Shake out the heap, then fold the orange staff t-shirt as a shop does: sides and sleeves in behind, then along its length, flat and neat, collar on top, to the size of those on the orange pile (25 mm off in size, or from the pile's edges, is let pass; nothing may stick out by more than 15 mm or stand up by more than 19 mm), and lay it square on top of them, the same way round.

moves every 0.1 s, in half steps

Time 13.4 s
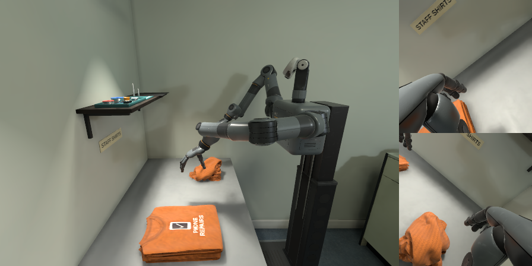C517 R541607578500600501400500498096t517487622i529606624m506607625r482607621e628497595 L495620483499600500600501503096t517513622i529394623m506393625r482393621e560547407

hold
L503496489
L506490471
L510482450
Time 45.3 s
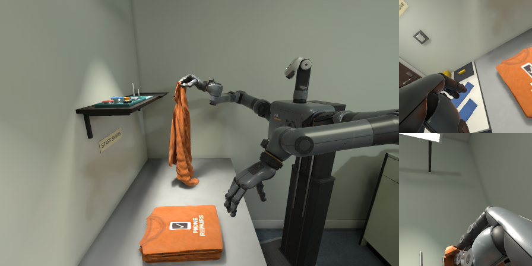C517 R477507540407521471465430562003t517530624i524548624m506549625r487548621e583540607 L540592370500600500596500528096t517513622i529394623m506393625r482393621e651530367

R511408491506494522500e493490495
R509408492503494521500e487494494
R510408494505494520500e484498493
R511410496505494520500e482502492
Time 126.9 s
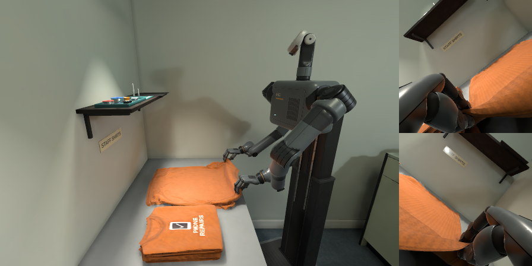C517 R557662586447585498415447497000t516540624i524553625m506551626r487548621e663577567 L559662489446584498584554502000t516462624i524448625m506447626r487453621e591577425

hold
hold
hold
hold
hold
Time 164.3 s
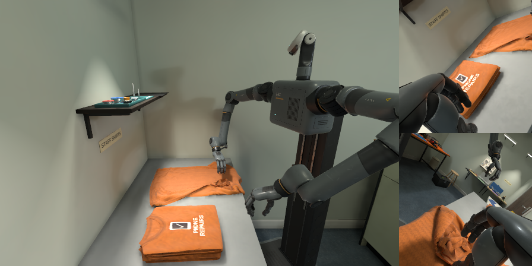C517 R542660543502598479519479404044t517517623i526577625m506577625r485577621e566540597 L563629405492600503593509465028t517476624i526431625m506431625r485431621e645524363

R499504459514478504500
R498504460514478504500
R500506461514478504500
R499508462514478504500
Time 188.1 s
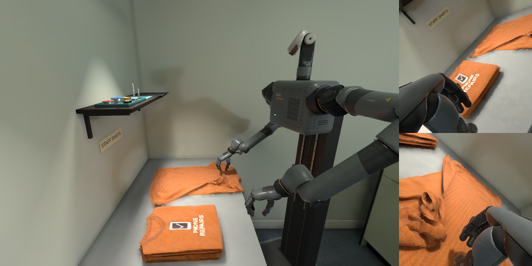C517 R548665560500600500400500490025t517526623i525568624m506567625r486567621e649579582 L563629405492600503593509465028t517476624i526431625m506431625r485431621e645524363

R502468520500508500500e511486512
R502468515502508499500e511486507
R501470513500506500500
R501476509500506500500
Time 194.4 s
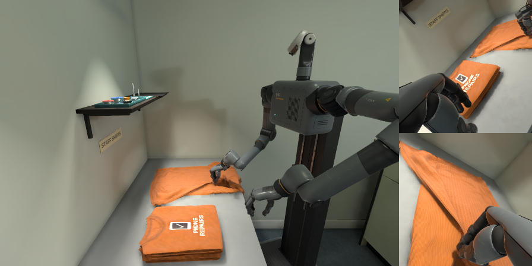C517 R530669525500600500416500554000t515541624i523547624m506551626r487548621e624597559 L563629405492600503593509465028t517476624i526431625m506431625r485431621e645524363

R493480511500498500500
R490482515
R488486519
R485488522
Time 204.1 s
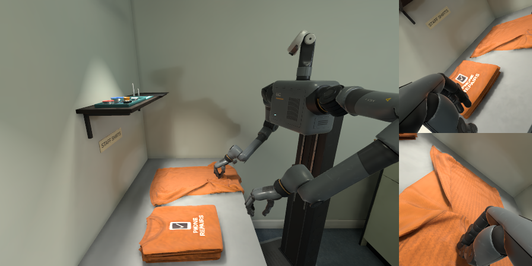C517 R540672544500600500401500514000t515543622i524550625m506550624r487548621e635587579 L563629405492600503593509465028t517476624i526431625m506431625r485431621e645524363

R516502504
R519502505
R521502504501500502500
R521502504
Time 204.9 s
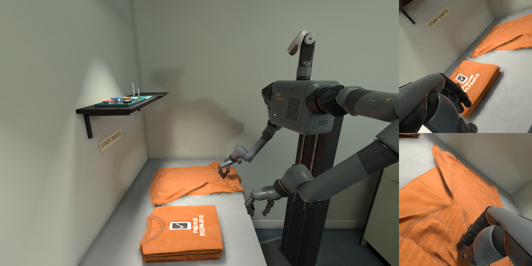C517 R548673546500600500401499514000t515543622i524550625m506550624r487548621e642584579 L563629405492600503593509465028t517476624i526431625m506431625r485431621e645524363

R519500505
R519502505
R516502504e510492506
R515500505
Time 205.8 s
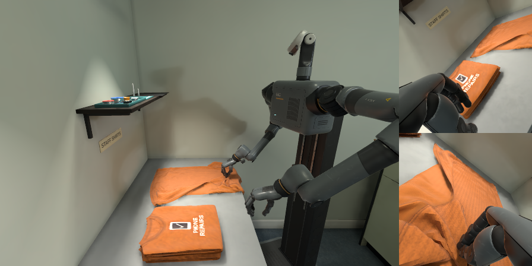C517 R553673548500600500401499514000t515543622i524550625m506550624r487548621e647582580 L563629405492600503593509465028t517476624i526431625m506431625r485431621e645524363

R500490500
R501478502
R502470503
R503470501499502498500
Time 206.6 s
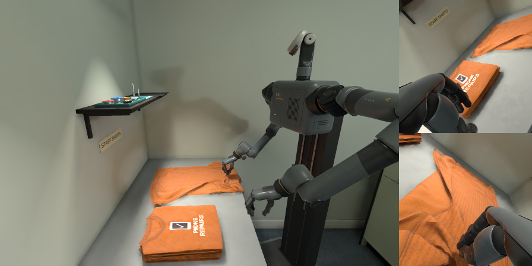C517 R554666544500600500401500515000t515543622i524550625m506550624r487548621e649580580 L563629405492600503593509465028t517476624i526431625m506431625r485431621e645524363

R505496453e498514480
R506500455i499486493e496514481
R504504456t504516493i499490495m500495497e496516477
R504508456t502508497i500495498m500498499
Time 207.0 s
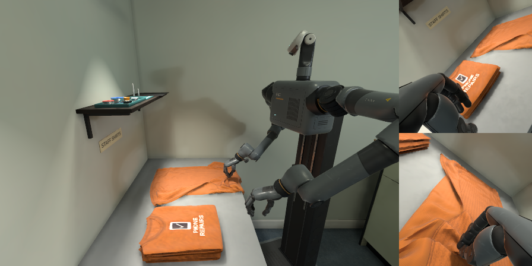C517 R555666534500600500401500515000t515544622i524550624m506550624r487552621e648583576 L563629405491600503593509465028t517476624i526431625m506431625r485431621e645524363

R503514466t501499500i500499500m500501501
R503518477t501498500i500499500
R501524490i500499499
R501528497i500499499
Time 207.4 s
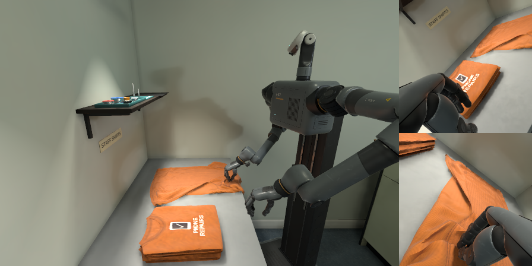C517 R556670528500600500401500515000t516541622i524551625m506551625r487552621e648586571 L563629404491600503593509465028t517476624i526431625m506431625r485431621e645524363

R500526500
R500520500t501505498i500495499m500498499r500496500
Rt502515494i499488496m500495497
Rt504524489i499483493m500493496
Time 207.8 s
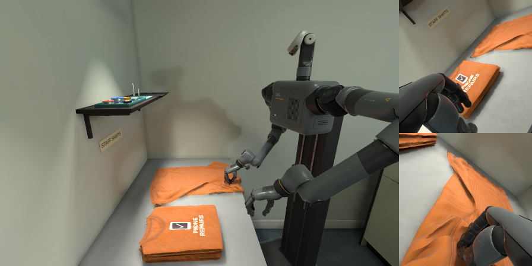C517 R556674528500600500401500515000t516542622i524551625m506550624r487549621e647587570 L563629405492600503593509465028t517476624i526431625m506431625r485431621e645524363

Rm500493496
hold
Rt505522490i499484493
R504500502
R508500502
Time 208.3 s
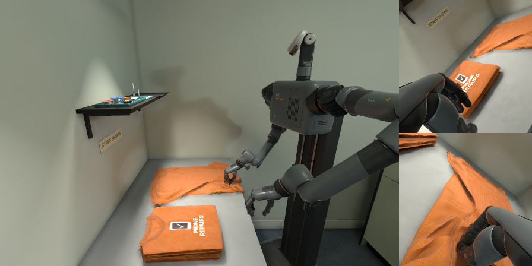C517 R557674528500600500401500515000t515544621i524550625m506550624r487548621e647587570 L563629405492600503593509465028t517476624i526431625m506431625r485431621e645524363

R514500504
R516500504
R519500505
R521500504500498500500
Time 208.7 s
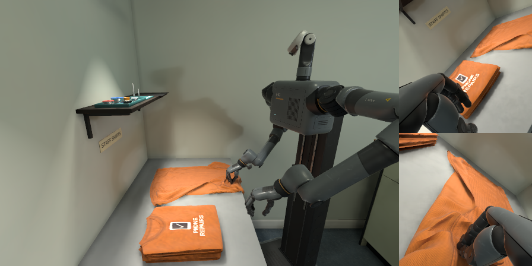C517 R560674529500600500401500515000t515544622i524550625m506550624r487548621e650585570 L563629405492600503593509465028t517476624i526431625m506431625r485431621e645524363

R518500503
R516502504
R514502504e506494506
R511500503e503494505
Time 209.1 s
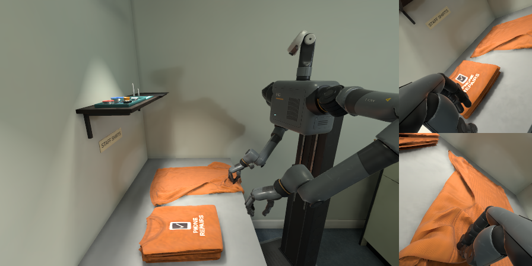C517 R564674530500600500401500514000t515544622i524550625m506550624r487548621e652583571 L563629405492600503593509465028t517476624i526431625m506431625r485431621e645524363

R507500500e504496502
R503500501
hold
hold
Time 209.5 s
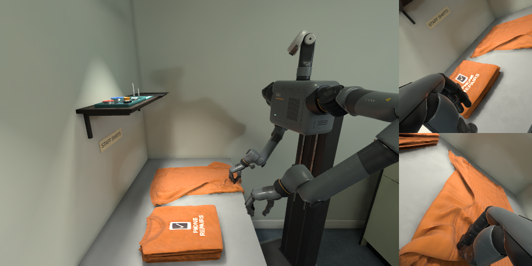C517 R564674530500600500401500514000t515544622i524550625m506550624r487548621e652583572 L563629405492600503593509465028t517476624i526431625m506431625r485431621e645524363

R500476500
R500454500503502501500t504515493i499491496m500498497r500504501
R499448503503506501500t502495500i501506500m500510501r499514502
R497452506500512500500t501478502i502524501m500519501r498522501
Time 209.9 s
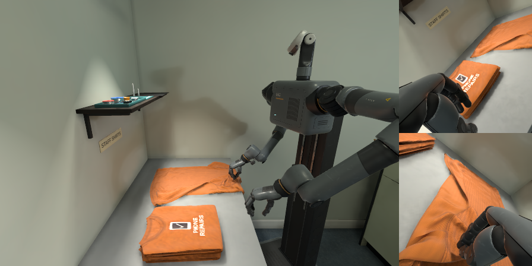C517 R564665531500600501402500518000t516543621i524553625m506555624r487556622e655581573 L563629405492600503593509465028t517476624i526431625m506431625r485431621e645524363

R494464513500520500500t500474502m500521501r498522500
R493478520500526500500t501477502i502516500m500514500
R492484530500528500500i501509499m500510500r499508499e510500485
R491484540500528500500t501495500r500505499
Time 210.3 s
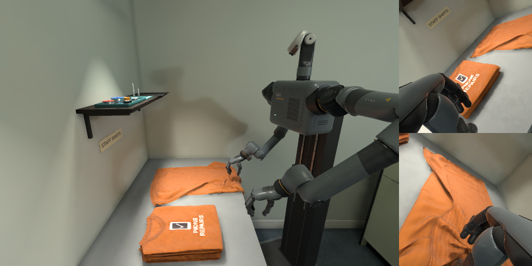C517 R563660536500600500407500536041t517517624i526574625m506575625r485575621e658580569 L563629404492600503593509465028t517476624i526431625m506431625r485431621e645524363

R489486545500528500500m500504500
R489488553500528500500
R489490557500530500500
R487490558500528500500
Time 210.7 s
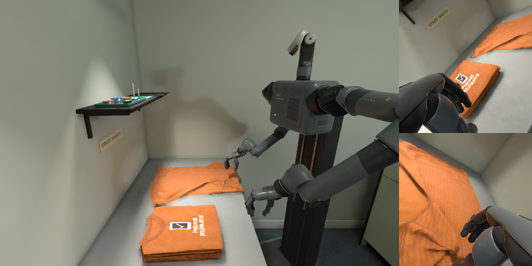C517 R560657547500600500417500556044t517517623i526577625m506577625r485577621e660580566 L563629405491600503593509465028t517476624i526431625m506431625r485431621e645524363

R485492562500528500500
R486494564502528499500e493508495
R487494565502530499500e489510497
R487494565500530500500e486508508
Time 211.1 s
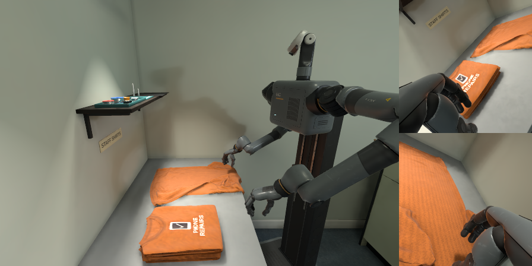C517 R557656562500600500431500573044t517517623i526577625m506577625r485577621e658582565 L563629405491600503593509465028t517476624i526431625m506431625r485431621e645524363

R488496563500528500500e484508509
R488498560500528500500e479508512
R489500557500528500500e479510508
R486500556503528501500e478514499
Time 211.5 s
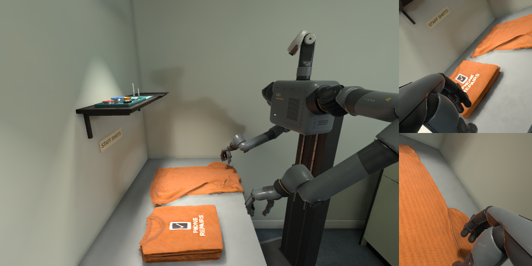C517 R555655575500600500448500586044t517517623i526577625m506577625r485577621e654584567 L563629405491600503593509465028t517476624i526431625m506431625r485431621e645524363

R487502558502530499500e475518493
R486504559500528500500e474518494
R485508562500528500500e470518496
R486510564500528500500e467518498
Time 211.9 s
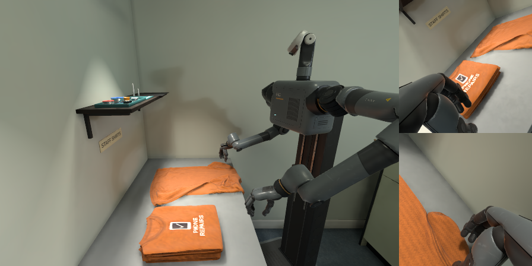C517 R551657588500600500468500595044t517517623i526577625m506577625r485577621e648588566 L563629405491600503593509465028t517476624i526431625m506431625r485431621e645524363

R487514561500528500500e464518498
R488516555502530499500e463518496
R491520544502530499500
R493524536500526500500
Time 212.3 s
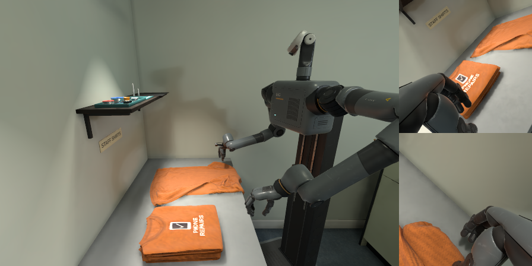C517 R549661599500600500490500599044t517517623i526577625m506577625r485577621e640592565 L563629405492600503593509465028t517476624i526431625m506431625r485431621e645524363

R496530525500518500500
R498538517503512501500
R499542510
R499538505500502500500
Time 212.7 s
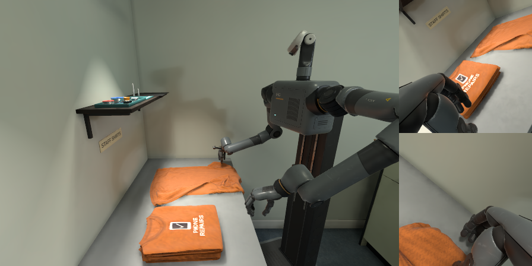C517 R549669603500600501498499600044t517517623i526577625m506577625r485577621e635594564 L563629405491600503593509465028t517476624i526431625m506431625r485431621e645524363

R501522502
hold
hold
hold
hold
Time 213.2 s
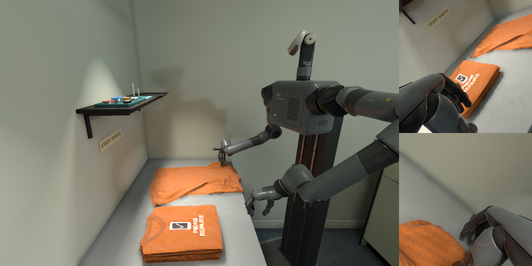C517 R549671603500600500498500600044t517517623i526577625m506577625r485577621e634594563 L563629405492600503593509465028t517476624i526431625m506431625r485431621e645524363

R497506499
R497510499
R497512499500498500500
R497512499
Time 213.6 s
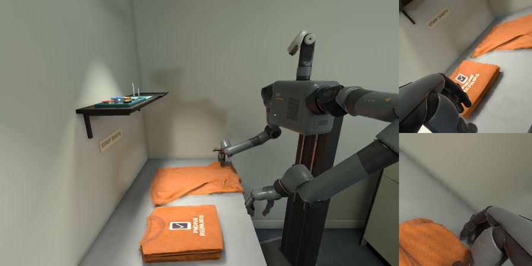C517 R548673603500600500497500600044t517517623i526577625m506577625r485577621e633594563 L563629405492600503593509465028t517476624i526431625m506431625r485431621e645524363

R497512499
R497512499
R497508499
hold
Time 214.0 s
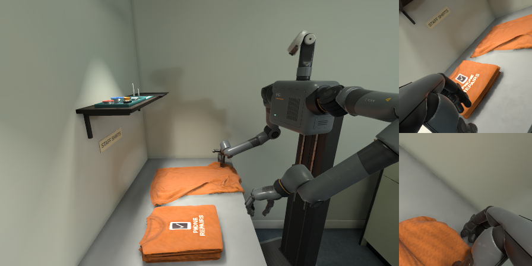C517 R548675603500600500497500600044t517517623i526577625m506577625r485577621e632595563 L563629405492600503593509465028t517476624i526431625m506431625r485431621e645524363

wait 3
R500502500
R500504500
R500506500
R500506500
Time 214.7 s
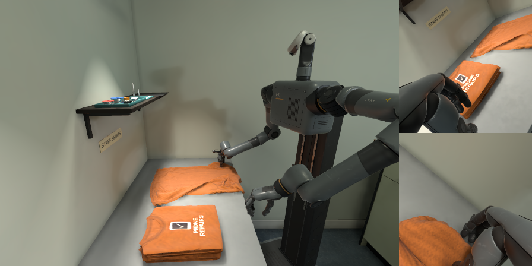C517 R548676603500600500497500600044t517517623i526577625m506577625r485577621e631595563 L563629405492600503593509465028t517476624i526431625m506431625r485431621e645524363

R500506500
hold
hold
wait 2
Rt500505501i500495500m500495500r500496500
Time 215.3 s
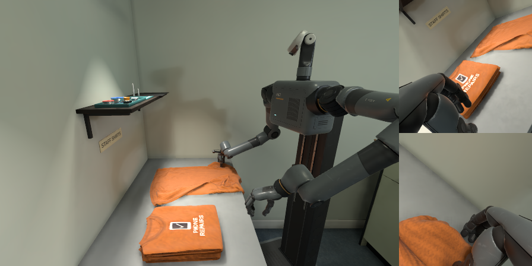C517 R548676603500600500497500600044t517517623i526577625m506577625r485577621e631595563 L563629405491600503593509465028t517476624i526431625m506431625r485431621e645524363

Rt500505500m500494500r500495500
Rt500505500i499495500
Rt501506500i499494500m500494500r500495500
R501506502i499494500m500494500r500495500
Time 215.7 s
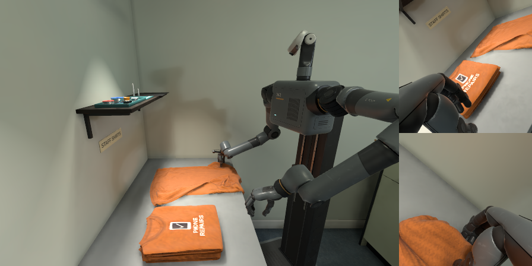C517 R548676602500600500497500600033t516520624i526569625m506570625r485571621e631595563 L563629404491600503593509465028t517476624i526431625m506431625r485431621e645524363

Rt501505500i499494500m500494500r500495500
Rt501506500i499494500m500494500r500495500
Rt501507500i499494500m500494500r500495500
R502504503i499494500m500494500r500495500
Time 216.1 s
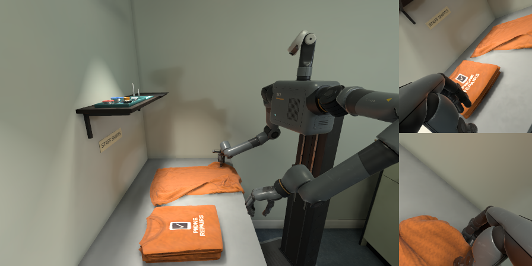C517 R548676602500600500497500600022t517524624i525562625m506562625r486565621e631595563 L563629404491600503593509465028t517476624i526431625m506431625r485431621e645524363

Rt500507500i499494500m500494500r500495500
Rt500508499i499494499m500494499r500495500
R503506501t500508499i499493499m500494499r500495500
Rt500508500i499494500m500494500r500495500
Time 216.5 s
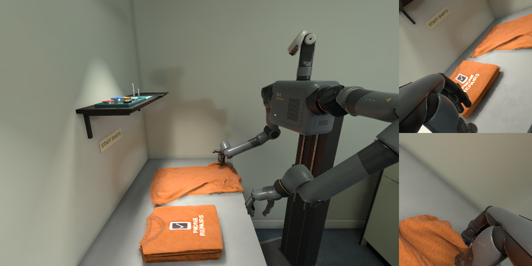C517 R548676602500600500497500600008t516530624i524555624m506555624r486559621e631595563 L563629404491600503593509465028t517476624i526431625m506431625r485431621e645524363

Rm500495500r500495500
Rt500507500i500495500m500495500r500495500
R502506503t501503499i500495499m500494500r500495500
Rt502514496i499493498m500497499r501492500
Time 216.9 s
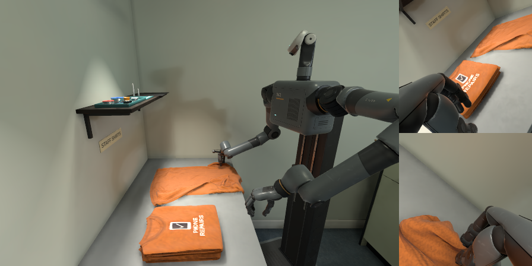C517 R548676602500600500497500600002t516532625i524551625m506550626r487553621e631595563 L563629404491600503593509465028t517476624i526431625m506431625r485431621e645524363

Rt503525491i499488495m500494496
Rt504534486i499483492m500492494
R504504502
Rm500491496
hold
R501506502
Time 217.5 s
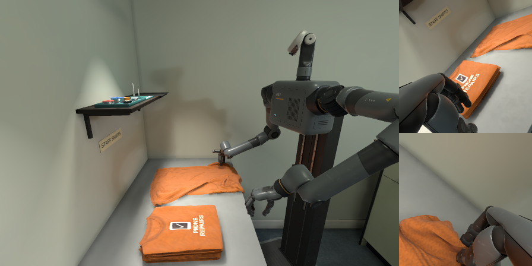C517 R548676602500600500497500600000t516534624i524550625m506551625r487547621e631595563 L563629404491600503593509465028t517476624i526431625m506431625r485431621e645524363

Rm500491495
hold
hold
R504492502
R503480501e511492515
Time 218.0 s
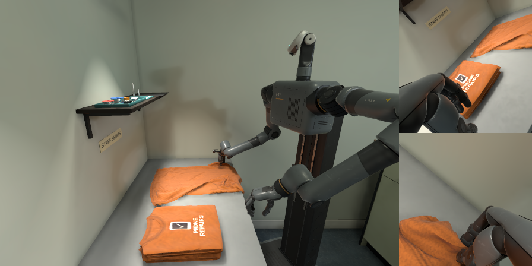C517 R548674602500600500497500600000t516534624i524550625m506551625r487547621e632595563 L563629405492600503593509465028t517476624i526431625m506431625r485431621e645524363

R502466499
R501456495
R503454489e516492512
R501454481e514492513
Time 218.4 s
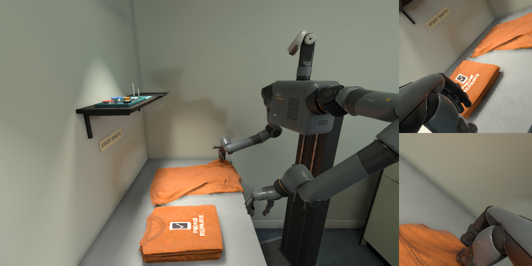C517 R548665601500600501497499600000t516534624i524550625m506551625r487547621e635593566 L563629405492600503593509465028t517476624i526431625m506431625r485431621e645524363

R502458476
R501462469
R500464468
R501466465
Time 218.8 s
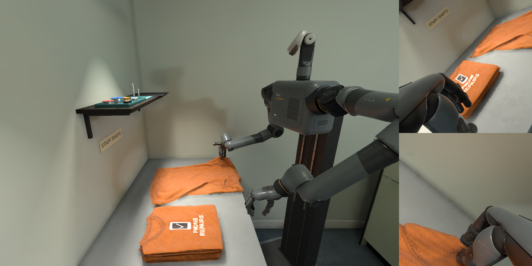C517 R548657594500600501497499600000t516535624i524550625m506551625r487547621e638593565 L563629405492600503593509465028t517476624i526431625m506431625r485431621e645524363

R503470461e505498504
R501474458e503494517
R501480458e500498507
R502484455e499502491
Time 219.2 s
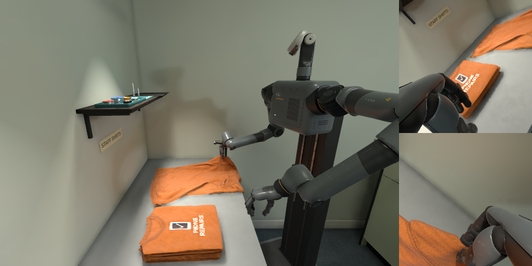C517 R549651585500600501497499600000t516535624i524550625m506551625r487547621e638592566 L563629405492600503593509465028t517476624i526431625m506431625r485431621e645524363

R501486453e498504485
R501490453e496506486
R502494455e495502499
R502496460e493500511
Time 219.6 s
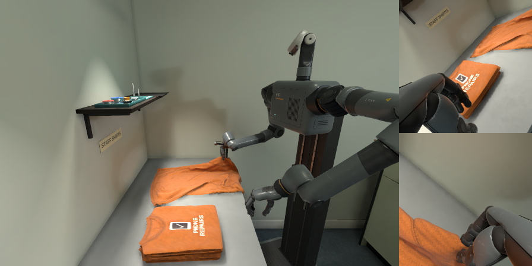C517 R549649574500600501497499600000t516535624i524550625m506551625r487547621e638593564 L563629404491600503593509465028t517476624i526431625m506431625r485431621e645524363

R502498471e493500508
R500498479497500499500e495502499
R500498488
hold
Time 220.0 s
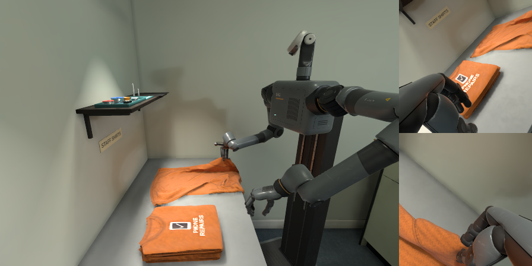C517 R549649571500600500497500600000t516535624i524550625m506551625r487547621e637593564 L563629405492600503593509465028t517476624i526431625m506431625r485431621e645524363

hold
hold
hold
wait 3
R500500500
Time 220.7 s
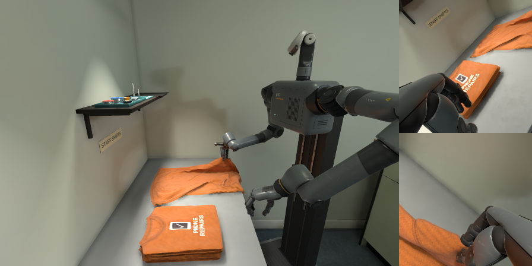C517 R549649571500600500497500600000t516535624i524550625m506551625r487547621e637593564 L563629405492600503593509465028t517476624i526431625m506431625r485431621e645524363

hold
R499500494
R500502484
R500504472
R500506463
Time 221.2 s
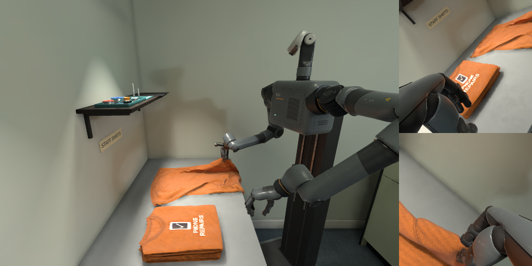C517 R549650567500600500497500600000t516535624i524550625m506551625r487547621e637594563 L563629405492600503593509465028t517476624i526431625m506431625r485431621e645524363

R499510459e489506493
R499512459e483502507
R499514462e482502506
R500516463e486506492
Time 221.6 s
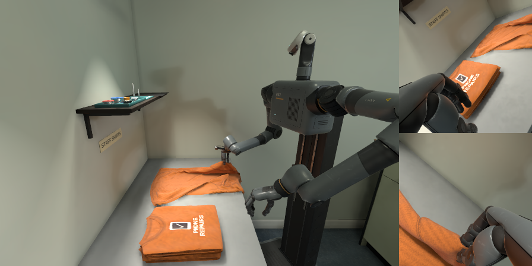C517 R549652558500600500497500600000t516535624i524550625m506551625r487547621e634594562 L563629405492600503593509465028t517476624i526431625m506431625r485431621e645524363

R501518462e488508484
R500520461e485506490
R500524463e479504503
R500528468e479504503
